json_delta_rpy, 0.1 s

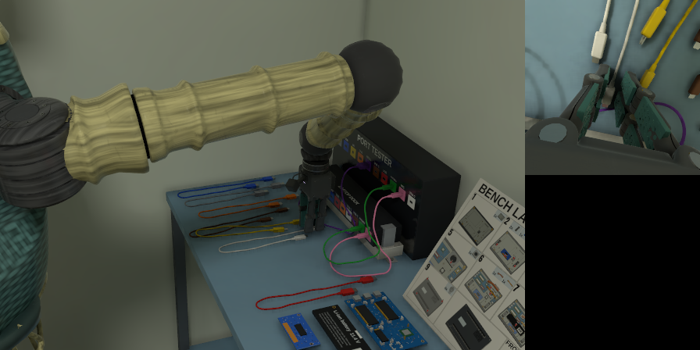R 794 -298 24, -1 1 -100, 61 79 0, 19. Base. Camera -471 -927 862, 76 47 -45, 53 -85 2

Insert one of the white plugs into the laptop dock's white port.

{}
